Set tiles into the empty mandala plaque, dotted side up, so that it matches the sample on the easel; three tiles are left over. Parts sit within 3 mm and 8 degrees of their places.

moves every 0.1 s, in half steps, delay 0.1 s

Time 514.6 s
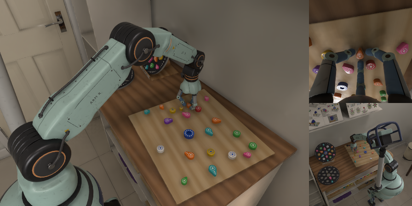C540 R538670447500600500598500478030t500477647i520511647m480512646e484563395

Rt500505500i495498500m503498500
hold
R500502500t500505500i495497500m503498500
Rt500505500i496497500m504498500
Rt500503500m504498500
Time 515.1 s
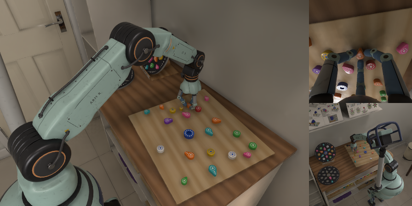C540 R538670447500600500598500478021t500482647i515509647m483510646e484563395

hold
Rt500507497i491495496m507496497
Rt500517491i479488486m519489488
Rt500521488i474485481m524485483
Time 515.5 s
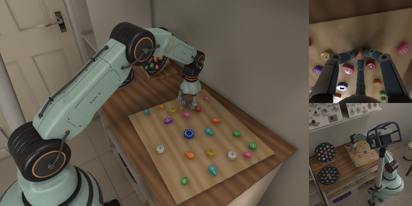C540 R538670447500600500598500478016t500485647i513508647m485509646e484563395

Rt500517491i479487486m520488487
Rt500515492i481488488m518490489
Rt500512494i485490491m515492492
Rt500510495i488492492m512493493
